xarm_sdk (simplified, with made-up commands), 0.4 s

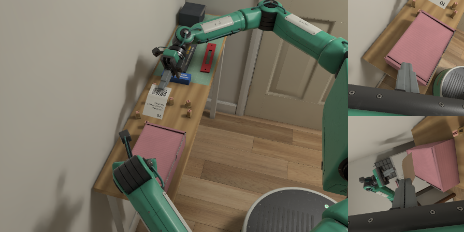R 689 -69 195, 10 93 -36, -15 -34 -93, 0. L 666 249 174, 25 -59 -76, -92 -39 0, 0. Base. Camera 412 739 975, 19 -65 -74, -96 -28 0
right.set_servo_cartesian([689.5, -68.8, 194.9, -110.9, 6.1, -8.2])
right.set_gripper_position(0)
left.set_servo_cartesian([665.8, 248.8, 173.9, -179.8, -40.1, -67.1])
left.set_gripper_position(0)
base.move(0.0, 0.0, 0.0)

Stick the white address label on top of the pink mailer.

right.set_servo_cartesian([671.0, 31.1, 182.8, -121.8, 1.9, -2.8])
left.set_servo_cartesian([665.6, 249.2, 173.3, -179.8, -40.2, -67.1])
left.set_gripper_position(2)
base.move(0.0, 0.1, 0.0)
